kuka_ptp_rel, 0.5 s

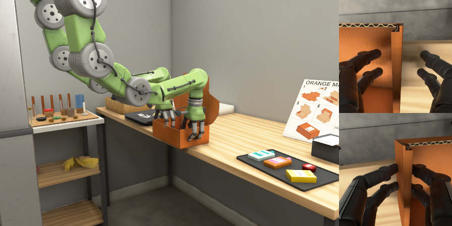R joints -8 7 35 58 145 122 60, 546 -108 860, 1 11 -99, 6 99 11, 3, tips 18 -1 142, 18 18 144, -18 19 144, -18 0 144. L joints -5 12 30 56 48 -121 -45, 559 126 854, -1 -11 -99, 6 99 -11, 65, tips 18 49 146, 18 -32 147, -18 -31 147, -18 49 147. Torso joints 777. Base. Camera -162 -1004 1211, 54 82 -21, 83 -55 -1

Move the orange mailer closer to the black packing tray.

R: PTP_REL {A1 0.03, A2 0.11, A3 -0.08, A4 -0.10, A5 0.05, A6 -0.07, A7 0.01}
R: GRIP(0.0)
L: PTP_REL {A1 -0.01, A2 -0.12, A3 0.35, A4 0.05, A5 0.27, A6 -0.48, A7 0.32}
L: GRIP(55.9)
L: SET_index({index_x 0.0, index_y 7.2, index_z 0.1})
L: SET_middle({middle_x 0.0, middle_y 7.2, middle_z 0.0})
